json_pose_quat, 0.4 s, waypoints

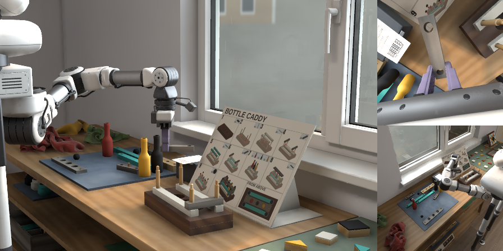R 665 -80 148, 0 0 -100, -60 -80 0, 22. Base. Camera -249 -1573 538, 55 82 -18, 83 -56 0
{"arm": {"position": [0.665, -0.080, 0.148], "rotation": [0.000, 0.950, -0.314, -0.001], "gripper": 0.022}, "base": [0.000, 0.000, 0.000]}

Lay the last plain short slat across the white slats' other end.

{"arm": {"position": [0.573, -0.194, 0.165], "rotation": [0.000, 0.997, -0.077, -0.003], "gripper": 0.000}}
